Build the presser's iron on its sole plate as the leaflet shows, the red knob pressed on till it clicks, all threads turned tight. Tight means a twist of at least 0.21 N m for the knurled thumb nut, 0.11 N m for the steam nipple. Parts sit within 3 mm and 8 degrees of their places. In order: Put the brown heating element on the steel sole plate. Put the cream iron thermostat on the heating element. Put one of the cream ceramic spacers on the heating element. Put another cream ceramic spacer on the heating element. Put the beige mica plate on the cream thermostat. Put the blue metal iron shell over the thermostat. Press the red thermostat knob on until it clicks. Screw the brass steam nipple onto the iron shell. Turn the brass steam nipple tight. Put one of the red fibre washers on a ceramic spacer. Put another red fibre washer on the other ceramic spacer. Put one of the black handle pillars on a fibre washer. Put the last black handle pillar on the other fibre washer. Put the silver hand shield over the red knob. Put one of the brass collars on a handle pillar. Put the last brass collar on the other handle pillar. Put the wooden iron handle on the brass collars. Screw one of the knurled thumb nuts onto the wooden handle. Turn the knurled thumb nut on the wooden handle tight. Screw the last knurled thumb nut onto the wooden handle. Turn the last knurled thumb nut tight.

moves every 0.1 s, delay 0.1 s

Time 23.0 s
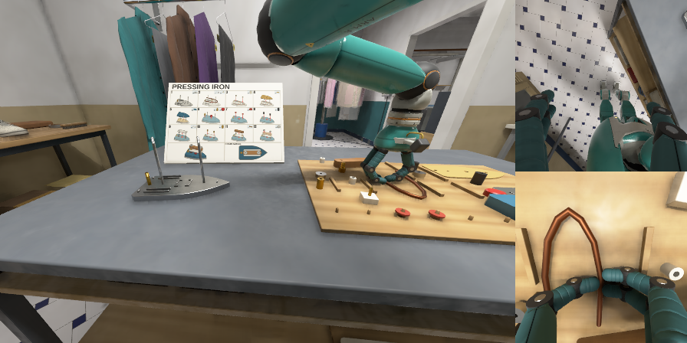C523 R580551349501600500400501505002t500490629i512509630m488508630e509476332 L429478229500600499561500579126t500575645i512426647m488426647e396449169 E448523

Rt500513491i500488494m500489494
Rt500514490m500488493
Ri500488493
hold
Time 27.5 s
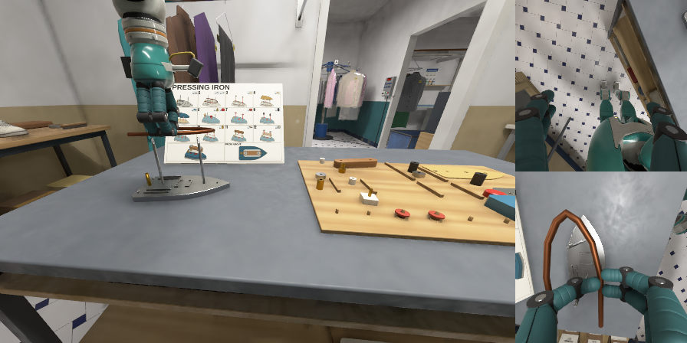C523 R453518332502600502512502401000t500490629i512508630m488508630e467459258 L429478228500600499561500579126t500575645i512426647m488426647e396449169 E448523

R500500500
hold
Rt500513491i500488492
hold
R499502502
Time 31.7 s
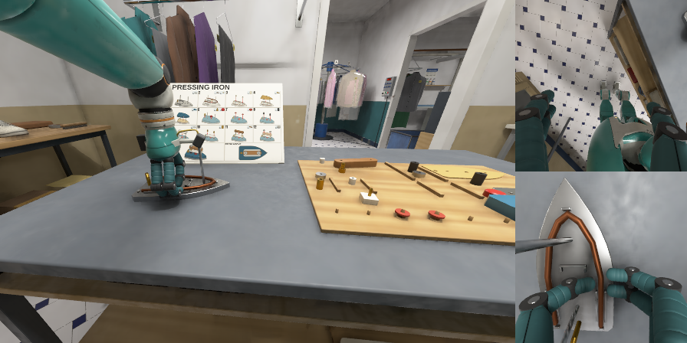C523 R451550334502600505512505401016t500483629i512516631m488516630e466475260 L429478228500600499561500579126t500575645i512426647m488426647e396449169 E448523

hold
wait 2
R500492500t500499501
R500485500t500498501
R500482500t500499500
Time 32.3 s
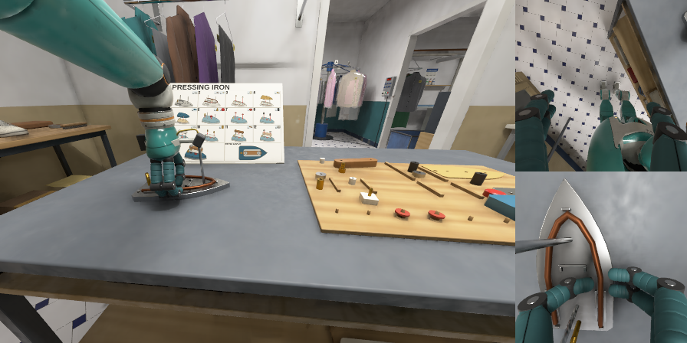C523 R451549334502600505512505401017t500482629i512517631m488517630e466475260 L429478229500600499561500579126t500575645i512426647m488426647e396449169 E448523

R500484500
R500490500t500501500
hold
hold
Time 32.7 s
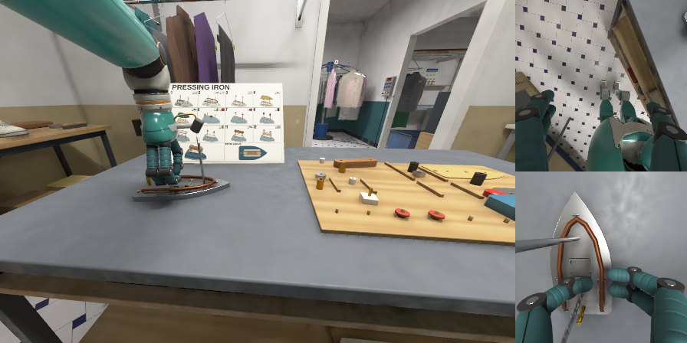C523 R451543334502600505512505401018t500481630i512517631m488517630e466472259 L429478228500600500561500579126t500575645i512426647m488426647e396449169 E448523

hold
Rt500493506i500507506m500507506
Rt500478515i500524516m500524516
Rt500457517i500544517m500544517
Rt500452509i500548508m500548509
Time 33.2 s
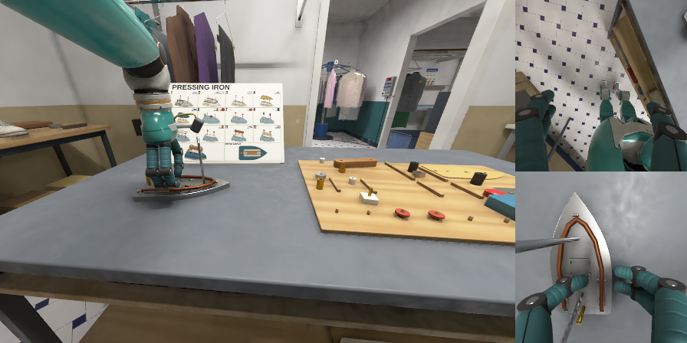C523 R451543334502600505512505401046t500468641i512532643m488531642e466472259 L429478228500600499561500579126t500575645i512426647m488426647e396449169 E448523

Rt500468502
Rt500482497i500517497m500517497
Ri500506499
hold
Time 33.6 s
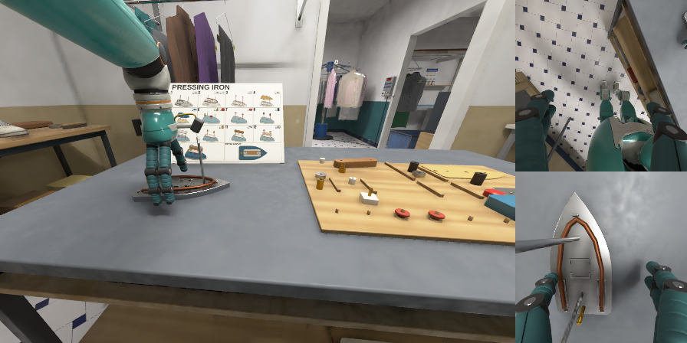C523 R451543334502600505512505401126t500427646i512573647m488572647e466472259 L429478228500600499561500579126t500575645i512426647m488426647e396449169 E448523

R500499500m500501500
R500492500
R500483500t500505500i500496500m500495500
R503471500t500513500i500488500m500487500e500482498
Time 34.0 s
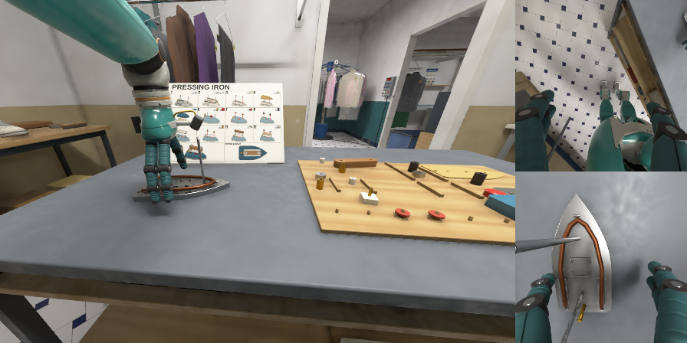C523 R451540334502600505512505401126t500425645i512574647m488574646e466471259 L429478228500600499561500579126t500575645i512426647m488426647e396449169 E448523

R508461500500501500500t500512500m500488500
R514455499t500510500i500490500m500489500
R521456498499502500500t500507500i500489500m500488500
R531464498499504500500t500505500i500489500m500488500
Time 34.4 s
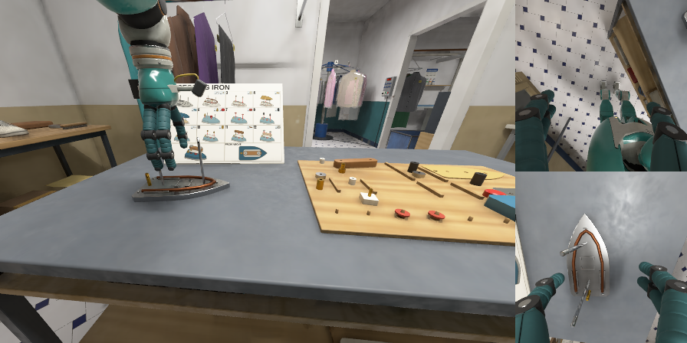C523 R456524334502600506511505401103t500439646i512560647m488559647e466463257 L429478228500600499561500579126t500575645i512426647m488426647e396450169 E448523

R541476497499505500500t500505500i500489500m500489500
R547492496499505500500t500506500i500489500m500488500
R549504496499505500500t500507500i500489500m500488500e500495501
R550510496499505499500t500508500i500489500m500488500
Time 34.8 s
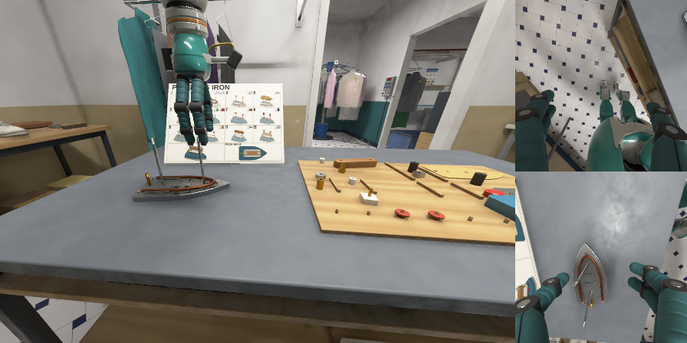C523 R476516332501600504503504400079t500447646i512545647m488542647e467457256 L429478228500600499561500579126t500575645i512426647m488426647e396450169 E448523

R551511496499505499500t500509500i500489500m500488500
R551512496499505500500t500509500i500488500m500489500
R551513496499505500500t500509500i500490500m500495500
R550513496499505500500t500509500i500494500m500496500
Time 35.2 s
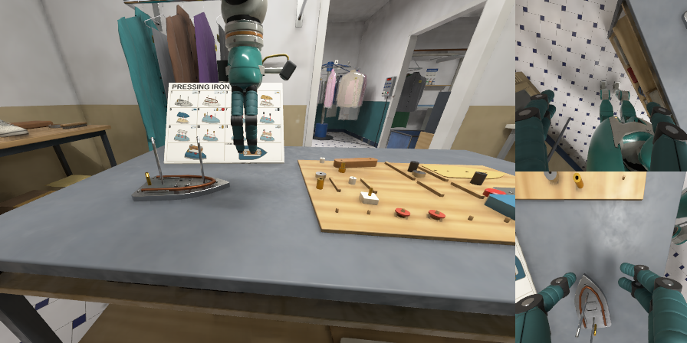C523 R496520331501600503496503400058t500456646i512533647m488531647e467457259 L429478228500600500561500579126t500575645i512426647m488426647e396449169 E448523

R550512496500505500500t500512500i500496500e502499527
R550512496500505500500t500501499i500498499e504498532
R550512496499505500500t500506498i500493498m500493498e506501537
R551512496499505500500t500504500i500499500m500499500e509503542
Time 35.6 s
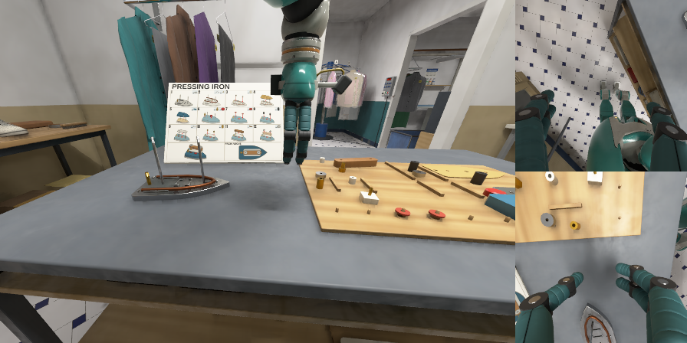C523 R518526329501600502488502401046t500465646i512528647m488528647e467457271 L429478228500600500561500579126t500575645i512426647m488426647e396449169 E448523

R551513496499506500500t500506499i500497499m500497499e512505546
R550513496499506500500t500511498i500494499m500494499e516507549
R549512496500505500500t500501500i500501500m500501500e521509551
R548511496500505500500t500499501i500504501m500504501e525510549
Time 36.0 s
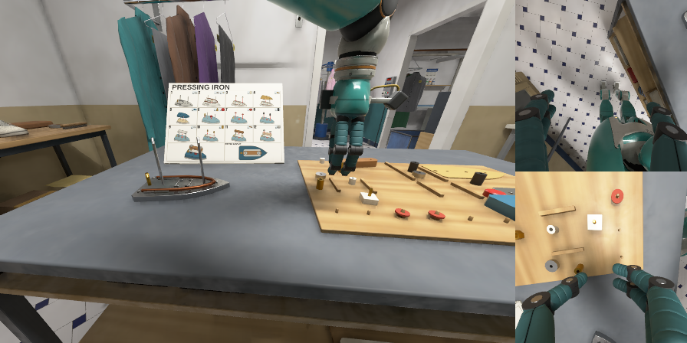C523 R540531327500600500480500402032t500474644i512523645m488523646e473459291 L429478229500600500561500579126t500575645i512426647m488426647e396449169 E448523

R543511497500504500500e527511544
R532508498500503500500e523508532
R521506498499502499500e515507521
R510502499e507503510
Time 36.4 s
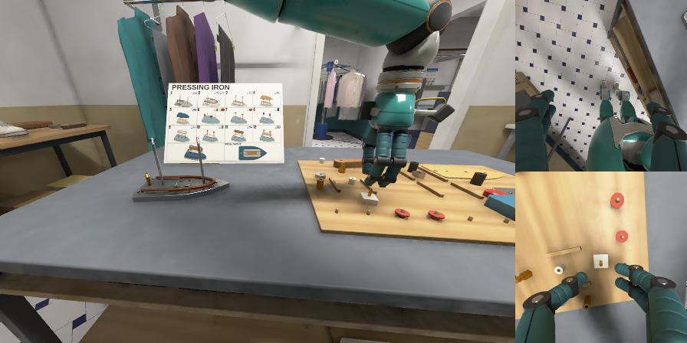C523 R556536326500600500475500403039t500471645i512527647m488528647e483463310 L429478228500600500561500579126t500575645i512426647m488426647e396449169 E448523

Re502501502
R500499500
hold
R500502500
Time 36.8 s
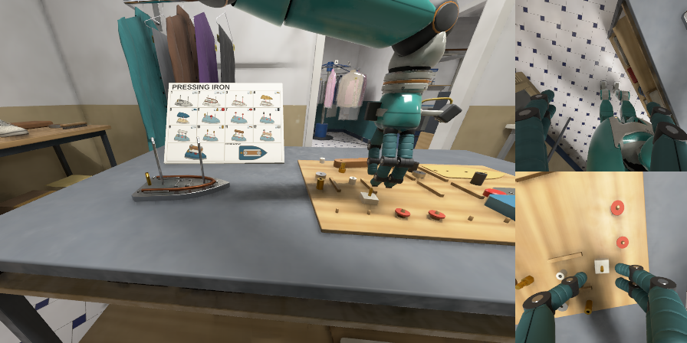C523 R558536326500600500474500403039t500471645i512528647m488528647e485463313 L429478228500600500561500579126t500575645i512426647m488426647e396449169 E448523

R498507500
R496514500
R496519500501499500500
R498520500
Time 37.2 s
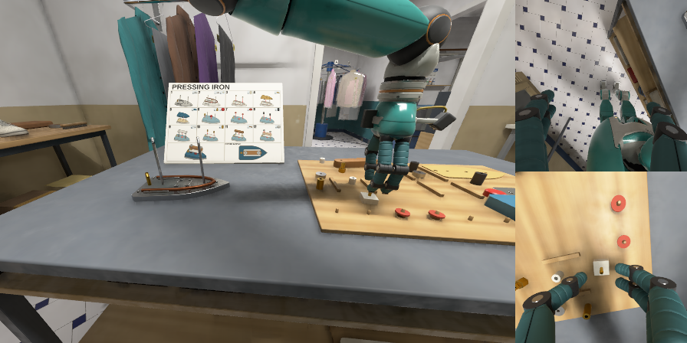C523 R557540326500600500475500403039t500471645i512528647m488528647e485466312 L429478228500600499561500579126t500575645i512426647m488426647e396449169 E448523

R499519500
R500516500
R500509500
hold
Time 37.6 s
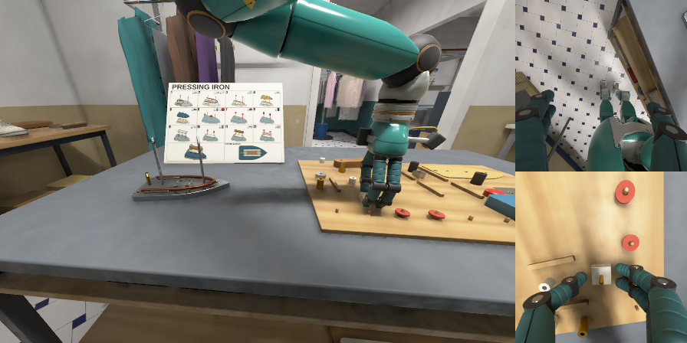C523 R557547326500600500475500403039t500471645i512528647m488528647e485471312 L429478228500600499561500579126t500575645i512426647m488426647e396449169 E448523

hold
Rt500508500i500492500m500492500
Rt500512500i500488500m500488500
Rt500512500i500488500m500488500
Rt500502500i500498500m500498500
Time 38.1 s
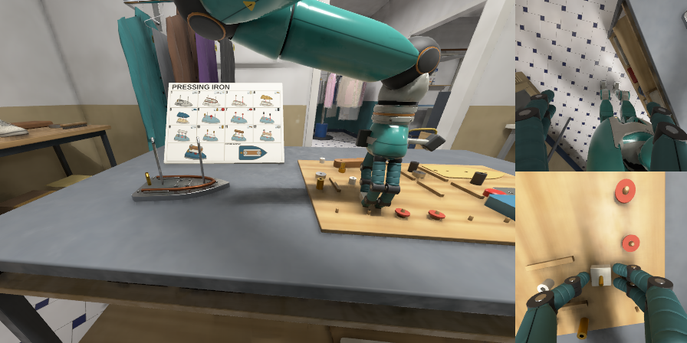C523 R557547326500600500475500403028t500477645i512522647m488522647e485472312 L429478228500600500561500579126t500575645i512426647m488426647e396449169 E448523

R500501500t500508496i500494497m500494497
Rt500516493i500488495m500488495
Rt500521491i500484494m500485494
hold
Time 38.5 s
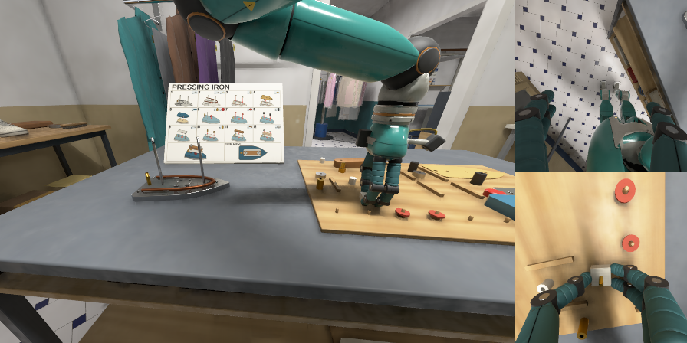C523 R557547326500600500475500403023t500480645i512520646m488520646e485472312 L429478229500600499561500579126t500575645i512426647m488426647e396449169 E448523

Rt500520491i500483494m500484494
hold
hold
R500492500
R498484500
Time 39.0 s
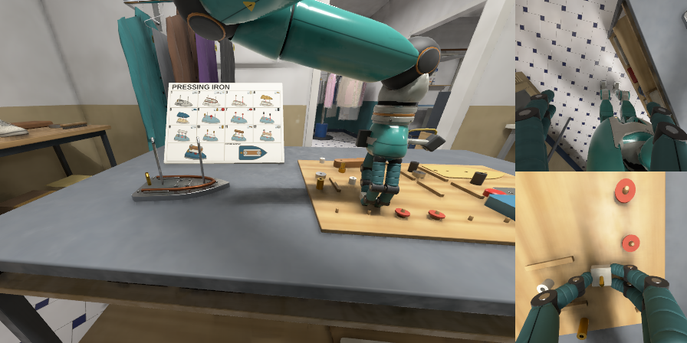C523 R557547326500600500475500403022t500481645i512520646m488520646e485472312 L429478229500600499561500579126t500575645i512426647m488426647e396449169 E448523

R489476502500499500500
R478473504499498500500
R465476506499497500500
R455482508500496500500
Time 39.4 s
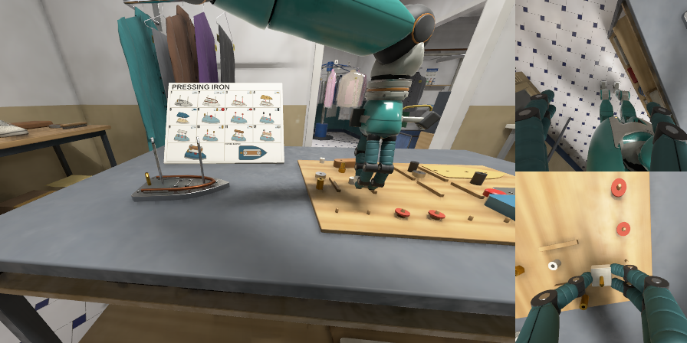C523 R550537327500600500477500403022t500481645i512520646m488520646e481465307 L429478228500600499561500579126t500575645i512426647m488426647e396449169 E448523

R451485509500495500500e477484453
R451485508500496500500e482486455
R451485508500496500500e486490458
R451486509499495499500e489494462
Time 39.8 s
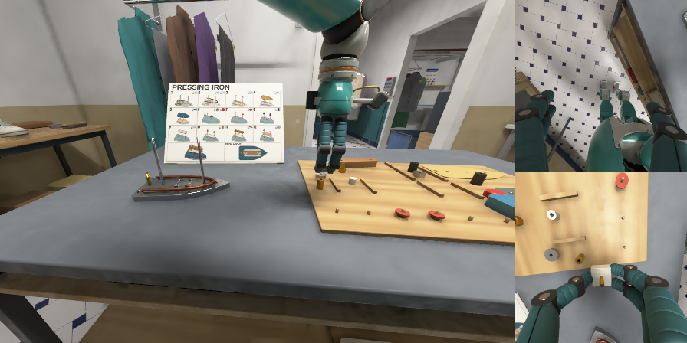C523 R526529331501600500484500401022t500481645i512520646m488520646e470458283 L429478228500600499561500579126t500575645i512426647m488426647e396450169 E448523

R451486509499495500500e492494467
R451486509500496500500e495495472
R451486508500496500500e497496476
R451485508500496500500e498496481
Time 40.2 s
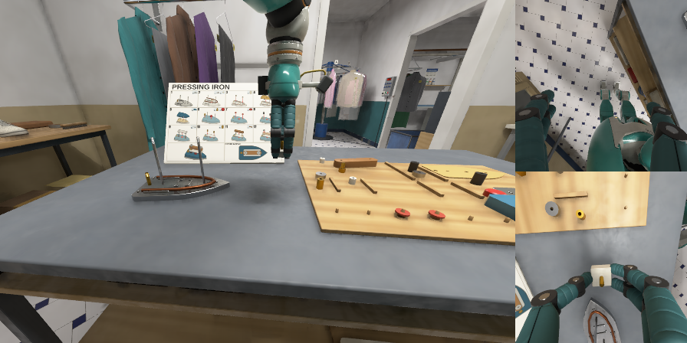C523 R507524334502600500490500400022t500481645i512520646m488520646e468456272 L429478228500600499561500579126t500575645i512426647m488426647e396449169 E448523

R451485509500495500500
R451486509500495500500
R450486509500496500500
R450488509500496500500
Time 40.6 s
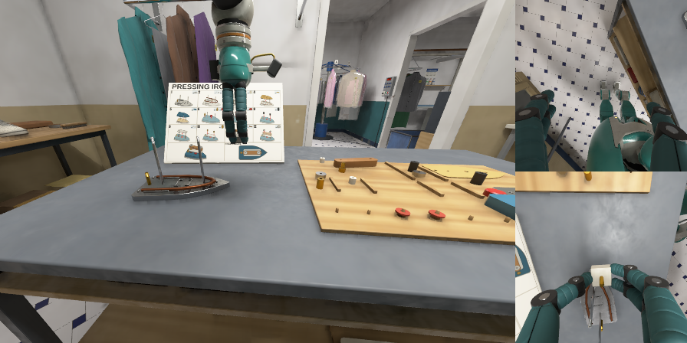C523 R486517338503600500497500400022t500481645i512520646m488520646e467455266 L429478229500600499561500579126t500575645i512426647m488426647e396449169 E448523

R450491509499495500500
R451494509500495501500
R453497508500496501500e501499509
R457498507500496501500e502499512
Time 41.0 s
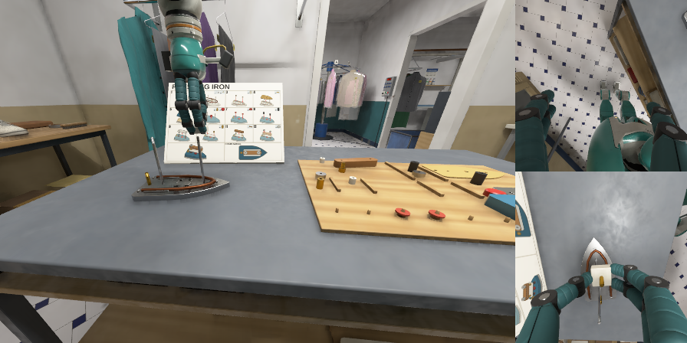C523 R464514341503600499504499400022t500481645i512520646m488520646e467455267 L429478229500600499561500579126t500575645i512426647m488426647e396449169 E448523

R467499506e502500511
R478500504500498500500
R490502502500499500500
R497499501
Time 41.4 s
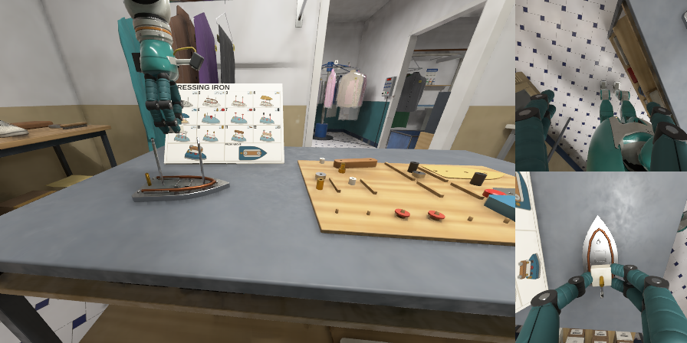C523 R451514343504600499508498400022t500481645i512520646m488520646e468456272 L429478229500600499561500579126t500575645i512426647m488426647e396450169 E448523

hold
hold
hold
hold
R500507500500500501500
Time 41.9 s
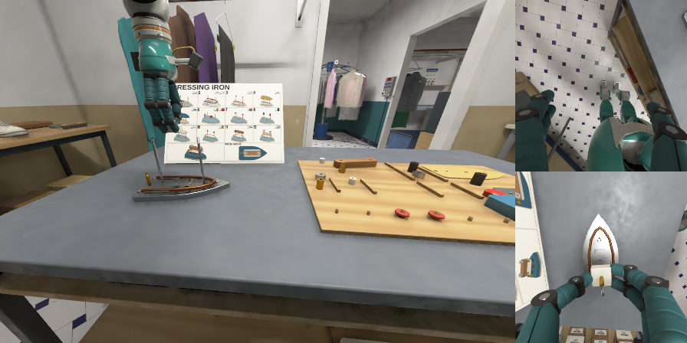C523 R451514344503600499508499400022t500481645i512520646m488520646e468456272 L429478228500600500561500579126t500575645i512426647m488426647e396449169 E448523

R500514500
R500525500499500501500
R500532501
R500537500
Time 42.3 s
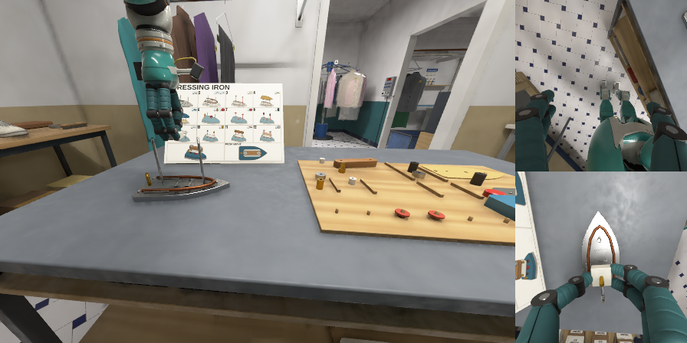C523 R451520344502600499508499400022t500481645i512520646m488520646e467458272 L429478228500600500561500579126t500575645i512426647m488426647e396449169 E448523

R500538500
R500537500
R500535500
R500527500
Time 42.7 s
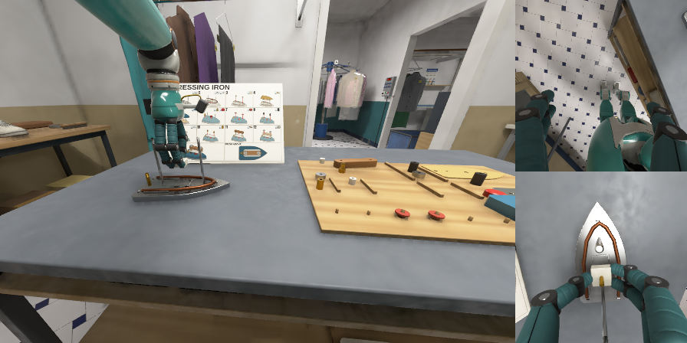C523 R451536344502600498508498400022t500481645i512520646m488520646e467467273 L429478228500600499561500579126t500575645i512426647m488426647e396449169 E448523

R500518500
R500509500
hold
hold
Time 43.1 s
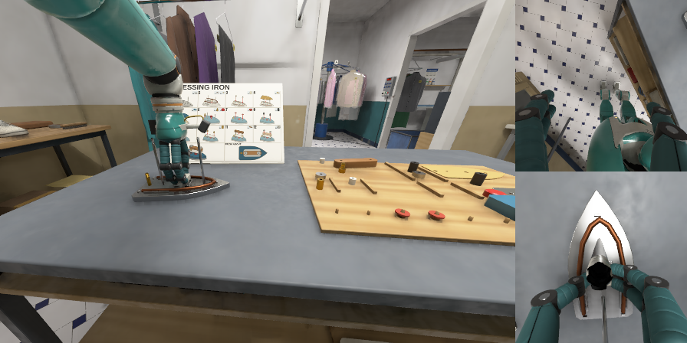C523 R451545344502600498508498400022t500481645i512520646m488520646e467472273 L429478228500600500561500579126t500575645i512426647m488426647e396449169 E448523

hold
R500500500
R500502500
R500504500
R500505500
R500504500
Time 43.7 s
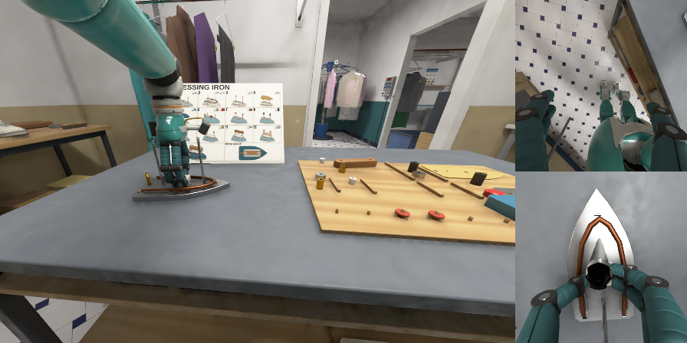C523 R451546344502600499508498400022t500481645i512520646m488520646e467472273 L429478228500600499561500579126t500575645i512426647m488426647e396449169 E448523

R500500500
hold
hold
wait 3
Rt500516494i500485495m500486496
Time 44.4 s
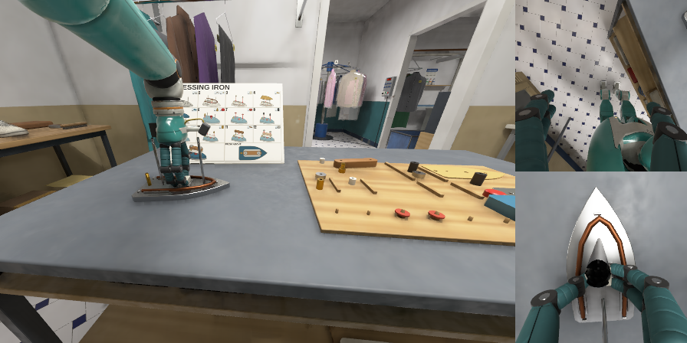C523 R451546344502600498508498400022t500481645i512520646m488520646e467472274 L429478228500600499561500579126t500575645i512426647m488426647e396450169 E448523

Rt500507498i500494498m500494498
Rt500499500i500501500m500501500
Rt500498500i500502500m500502500
Rt500498500i500503500m500503500
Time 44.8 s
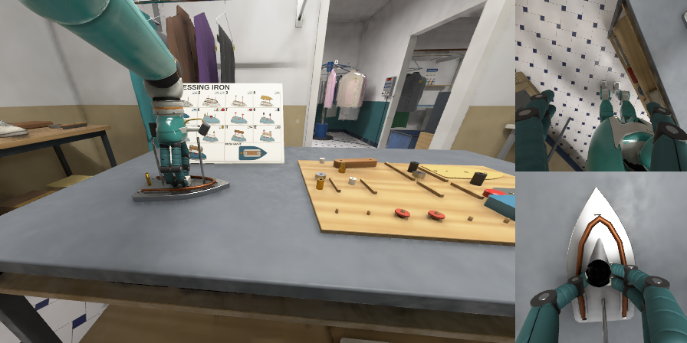C523 R451546344502600499508498400025t500479645i512521646m488521646e467472274 L429478228500600499561500579126t500575645i512426647m488426647e396449169 E448523

Rt500498500i500503500m500503500
Ri500502500
Rt500498500m500501500
Rt500498500i500501500
Rm500501500
hold
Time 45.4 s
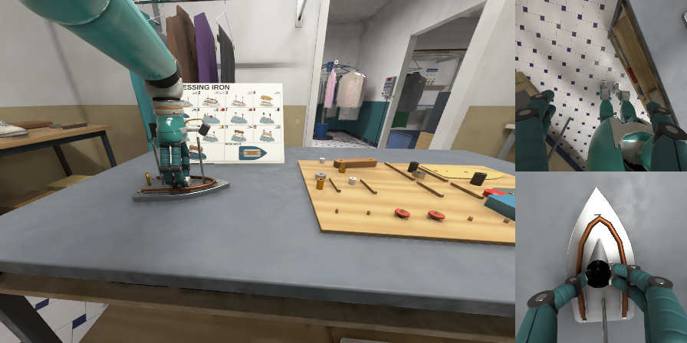C523 R451546344502600499508498400032t500475645i512524647m488524646e467472273 L429478228500600499561500579126t500575645i512426647m488426647e396449169 E448523

Rt500499500
Rt500499500
hold
Rt500498500
hold
hold
Rt500499501
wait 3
R501492500
R501482500t500503500i500496500m500496500
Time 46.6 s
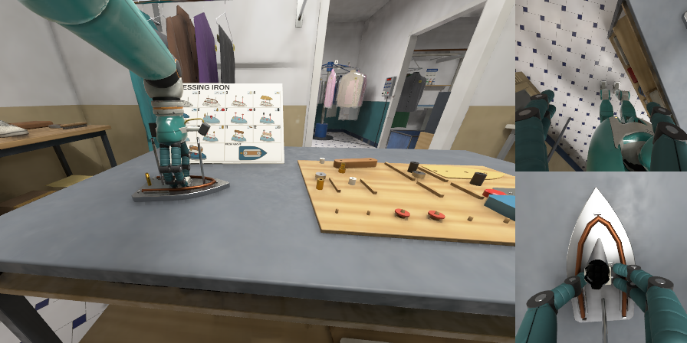C523 R451545344502600498508498400033t500474646i512525647m488525646e467472273 L429478229500600499561500579126t500575645i512426647m488426647e396450169 E448523

R502467501t500504500m500495500
R506457502t500503499i500498500m500499500
R512451505t500509497i500494498m500494498
R519452508500501500500t500503499i500498499m500498499
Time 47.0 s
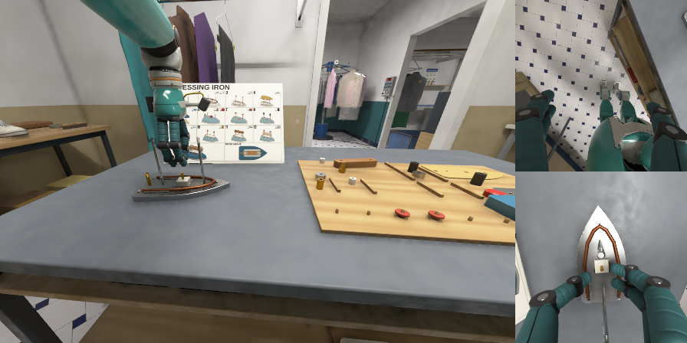C523 R453531344501600499508499400026t500478645i512521646m488522646e467466272 L429478228500600500561500579126t500575645i512426647m488426647e396449169 E448523

R529460512t500506499i500495499m500495499
R538471516500501500500t500497501i500501501m500501501
R544487519500501500500t500497501e505487517
R548501521500501500500
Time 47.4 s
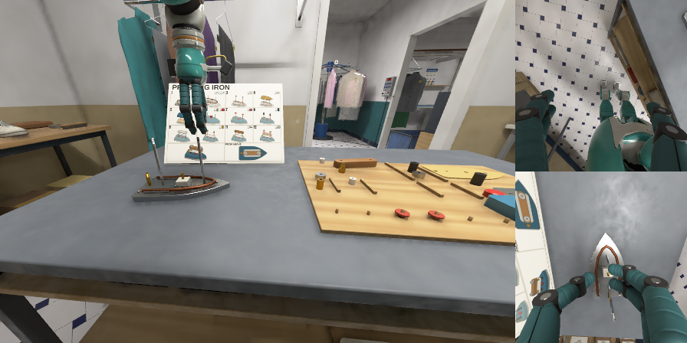C523 R467515350501600499506499400019t500482644i512518646m488519646e468457275 L429478228500600500561500579126t500575645i512426647m488426647e396450169 E448523

R550510521500501500500t500498501
R550513521
R549515521500502500500
R548516521
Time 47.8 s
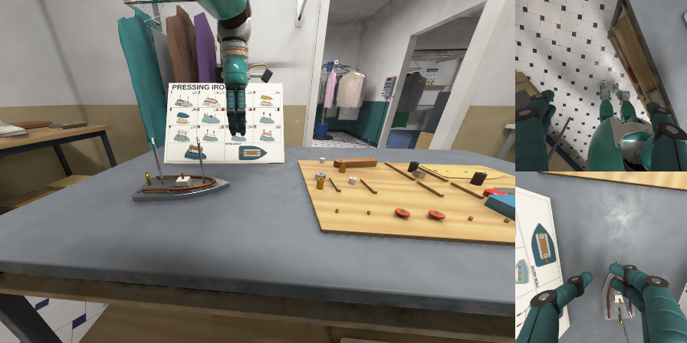C523 R488519359501600499505499400024t500479645i512519646m488520646e471456286 L429478228500600500561500579126t500575645i512426647m488426647e396449169 E448523

R548516520501501500500
R549515520501501500500
R549515520501502500500e519505534
R549516521e522506534
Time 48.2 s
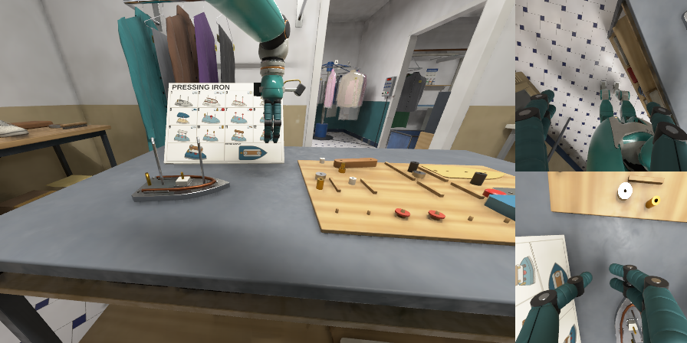C523 R509526368500600499502499400024t500479646i512519646m488520646e477459300 L429478228500600500561500579126t500575645i512426647m488426647e396449169 E448523

R549516521500501500500
R548516520500501500500
R548516520501502500500
R548515520
